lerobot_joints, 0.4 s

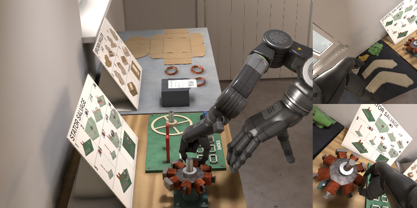R joints 125 28 -113 92 -109 71 -95, 634 -133 92, 0 0 -100, 96 -28 0, 18, tips 14 24 124, 15 70 125, 6 43 73, -10 40 65, -21 39 58. L joints 136 51 -76 91 -93 101 -141, 527 283 360, 0 0 -100, -100 0 0, 96, tips 15 12 123, 21 -106 124, 4 -106 125, -13 -107 122, -28 -104 102. Torso joints 140. Base. Camera 723 1145 939, 1 -89 -45, -100 1 -5
{"right_j1.pos": 125.1, "right_j2.pos": 28.2, "right_j3.pos": -112.8, "right_j4.pos": 92.4, "right_j5.pos": -108.9, "right_j6.pos": 70.8, "right_j7.pos": -94.8, "right_grip.pos": 19, "right_thumb_x.pos": 14.5, "right_thumb_y.pos": 23.7, "right_thumb_z.pos": 124.4, "right_index_x.pos": 15.3, "right_index_y.pos": 70.3, "right_index_z.pos": 125.2, "right_middle_x.pos": 5.9, "right_middle_y.pos": 43.4, "right_middle_z.pos": 72.7, "right_ring_x.pos": -9.8, "right_ring_y.pos": 40.5, "right_ring_z.pos": 64.9, "right_little_x.pos": -21.2, "right_little_y.pos": 39.0, "right_little_z.pos": 58.4, "left_j1.pos": 135.7, "left_j2.pos": 51.4, "left_j3.pos": -75.5, "left_j4.pos": 90.8, "left_j5.pos": -92.8, "left_j6.pos": 101.0, "left_j7.pos": -141.3, "left_grip.pos": 100, "left_thumb_x.pos": 15.1, "left_thumb_y.pos": 12.0, "left_thumb_z.pos": 123.1, "left_index_x.pos": 21.1, "left_index_y.pos": -105.7, "left_index_z.pos": 124.2, "left_middle_x.pos": 4.0, "left_middle_y.pos": -106.2, "left_middle_z.pos": 125.3, "left_ring_x.pos": -12.5, "left_ring_y.pos": -106.9, "left_ring_z.pos": 121.5, "left_little_x.pos": -28.1, "left_little_y.pos": -104.4, "left_little_z.pos": 102.2, "t1.pos": 139.7, "forward.pos": 0.0, "left.pos": 0.0, "turn_left.pos": 0.0}

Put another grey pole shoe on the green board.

{"right_j1.pos": 125.7, "right_j2.pos": 26.0, "right_j3.pos": -113.0, "right_j4.pos": 93.0, "right_j5.pos": -108.5, "right_j6.pos": 76.4, "right_j7.pos": -85.8, "right_grip.pos": 2, "right_thumb_x.pos": 16.5, "right_thumb_y.pos": 41.2, "right_thumb_z.pos": 120.4, "right_index_x.pos": 17.3, "right_index_y.pos": 53.8, "right_index_z.pos": 121.2, "right_middle_x.pos": 5.9, "right_middle_y.pos": 43.4, "right_middle_z.pos": 68.5, "right_ring_x.pos": -9.7, "right_ring_y.pos": 40.3, "right_ring_z.pos": 60.9, "right_little_x.pos": -20.4, "right_little_y.pos": 39.5, "right_little_z.pos": 54.8, "left_j1.pos": 135.7, "left_j2.pos": 51.5, "left_j3.pos": -75.5, "left_j4.pos": 90.8, "left_j5.pos": -92.8, "left_j6.pos": 101.0, "left_j7.pos": -141.3, "left_grip.pos": 100, "left_thumb_x.pos": 15.1, "left_thumb_y.pos": 12.0, "left_thumb_z.pos": 123.1, "left_index_x.pos": 21.1, "left_index_y.pos": -105.6, "left_index_z.pos": 124.2, "left_middle_x.pos": 4.0, "left_middle_y.pos": -106.2, "left_middle_z.pos": 125.3, "left_ring_x.pos": -12.5, "left_ring_y.pos": -106.9, "left_ring_z.pos": 121.5, "left_little_x.pos": -28.1, "left_little_y.pos": -104.4, "left_little_z.pos": 102.2, "t1.pos": 139.7, "forward.pos": -0.1, "left.pos": 0.0, "turn_left.pos": 0.0}
